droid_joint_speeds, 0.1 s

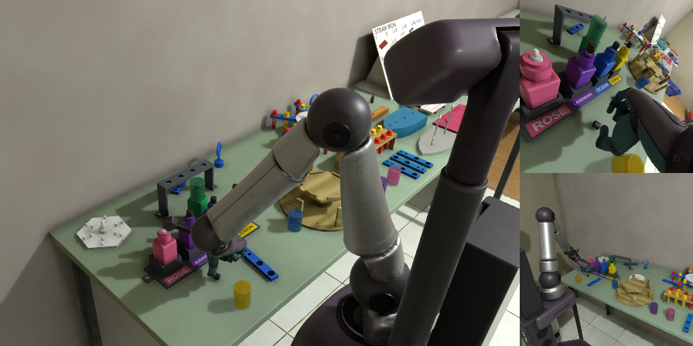R joints -34 21 -4 123 -50 50 137, 419 79 41, 7 2 -100, 40 -92 1, 14, tips 17 26 106, 17 68 108, 6 43 74, -10 40 66, -22 39 60. Torso joints 605. Base. Camera -188 667 880, 53 -63 -56, -74 -67 5

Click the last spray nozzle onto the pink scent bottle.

[-0.01, 0.15, -0.02, 0.07, -0.25, -0.20, 0.39, 0.85, 0.000, 0.000, 0.000, 0.000, 0.000, 0.000, 0.000, 0.000, 0.000, 0.000, 0.000, 0.000, 0.000, 0.000, 0.000, 0.005, 0.000, 0.000, 0.00]
